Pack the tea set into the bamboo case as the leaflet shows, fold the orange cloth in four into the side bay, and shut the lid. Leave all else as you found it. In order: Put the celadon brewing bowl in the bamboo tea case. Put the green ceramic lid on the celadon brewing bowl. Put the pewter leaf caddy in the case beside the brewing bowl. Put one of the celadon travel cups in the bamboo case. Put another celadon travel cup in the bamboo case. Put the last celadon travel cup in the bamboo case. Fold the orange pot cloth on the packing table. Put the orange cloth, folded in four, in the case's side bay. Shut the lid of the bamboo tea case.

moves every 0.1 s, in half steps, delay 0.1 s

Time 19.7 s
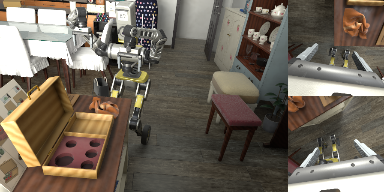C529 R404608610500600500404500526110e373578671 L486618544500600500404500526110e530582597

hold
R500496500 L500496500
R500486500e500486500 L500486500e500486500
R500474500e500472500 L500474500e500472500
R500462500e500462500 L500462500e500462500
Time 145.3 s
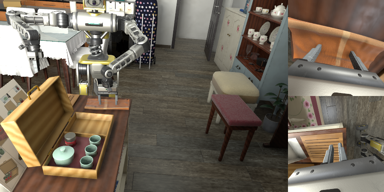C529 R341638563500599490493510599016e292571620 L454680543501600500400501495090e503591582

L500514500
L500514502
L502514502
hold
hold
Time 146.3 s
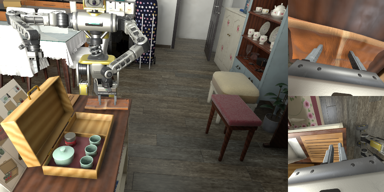C529 R341638564500599490493510599016e292571620 L453680543500600499400500495083e503592582

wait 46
L504510503502500498492
hold
hold
hold
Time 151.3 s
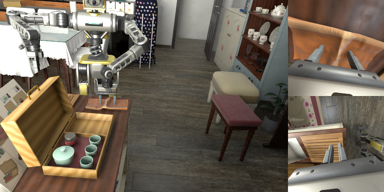C529 R341638564500599490493510599016e292571620 L453680543500600500400500495075e503592582

L504510503500500498493
hold
L504510503500500498493
hold
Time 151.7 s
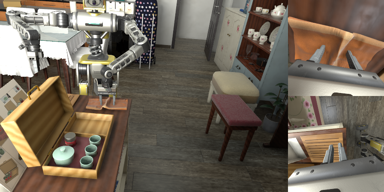C529 R341638564500599490493510599016e292571620 L453680543500600499400500495061e503592582

hold
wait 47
L504512503502500498492
hold
hold
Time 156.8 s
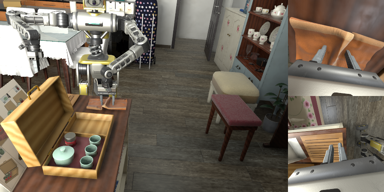C529 R341638564500599490493510599016e292571620 L453680543500600500400500495054e503592582

hold
L504510503500498498493
hold
L504510503500500498493
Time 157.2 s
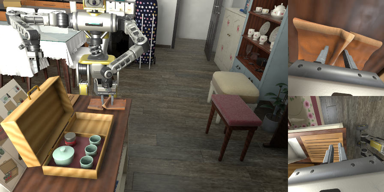C529 R341638564500599490493510599016e292571620 L453680543500600499400500494047e503592582

hold
L506512503502500498497
hold
L506510503500500498495
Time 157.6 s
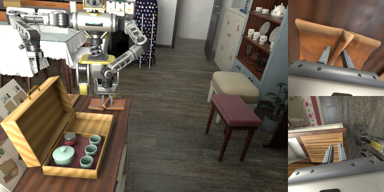C529 R341638564500599490493510599016e292571620 L453680543500600500400500495037e503592582

hold
L506512503502500498492
hold
L504510503500500498493
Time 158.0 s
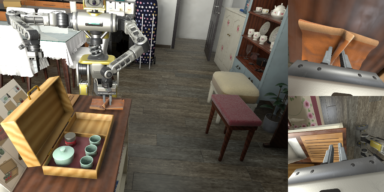C529 R341638564500599490493510599016e292571620 L453680543500600500400500495025e503592582

hold
L504512503502500498492
hold
L506514503500500498495
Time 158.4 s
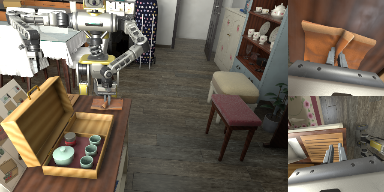C529 R341638564500599490493510599016e292571620 L453680543501600500400501495011e503592582

L506512503500500498495
hold
L506510503
L506504503
L506482503
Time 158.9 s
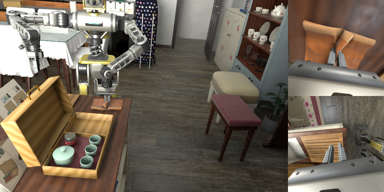C529 R341638563500599490493510599016e292571620 L453680543501600500400501495006e503591582

L504456503
L498438500
L498442500
L500464500
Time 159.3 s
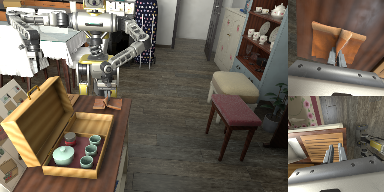C529 R341638563500599490493510599016e292571620 L453671544502600500400502495006e505587582

Le500488498
hold
hold
hold
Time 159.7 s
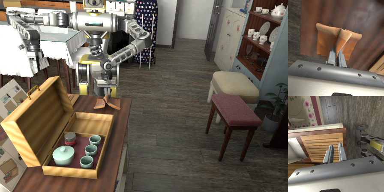C529 R341638563500599490493510599016e292571620 L453668544502600500400502495006e506584582

L500468500
L500436498
L500420498
L502420500
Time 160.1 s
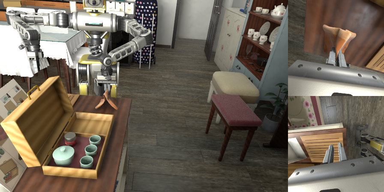C529 R341638563500599490493510599016e292571620 L453657543502600500400502495006e508578582

L499418494500494502500
L497422483497486504500
L493438460495468507500
L486454439492450509500
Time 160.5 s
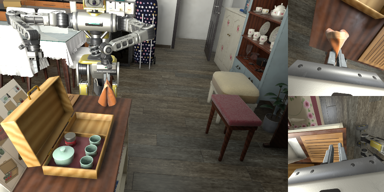C529 R341638563500599490493510599016e292571620 L453641539499600497402498483006e510571583

L484474428490440510500
L484486428488436512500e474496487
L486492429485436514500e474498487
L486492429486436512500
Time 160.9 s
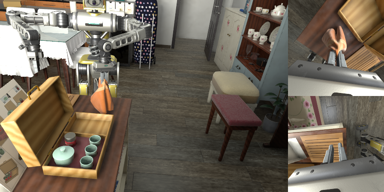C529 R341638563500599490493510599016e292571620 L449636524493599487420487441006e504570580

L486492429488436512500
L486492429488436512500
L486492427486436512500
L486492427486436512500
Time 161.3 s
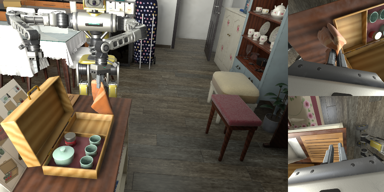C529 R341638563500599490493510599016e292571620 L446635508494597475458475413007e495571577

L488492427486438512500
L489492433488444512500
L493496458493466507500
L498498486
